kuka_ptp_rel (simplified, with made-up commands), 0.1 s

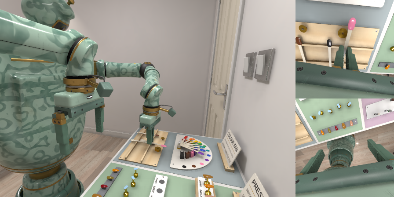R joints 123 40 -103 126 136 -98 113, 385 -141 180, 0 0 -100, 0 -100 0, 110. L joints 102 34 -104 106 115 -91 94, 472 132 48, -1 -1 -100, -8 -100 1, 7. Torso joints 273. Base. Camera 653 -420 366, -32 92 -23, 94 34 2

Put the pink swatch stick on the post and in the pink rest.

L: PTP_REL {A1 -0.46, A2 -0.61, A3 1.19, A4 -4.35, A5 0.79, A6 -1.13, A7 -6.61}
L: GRIP(6.1)
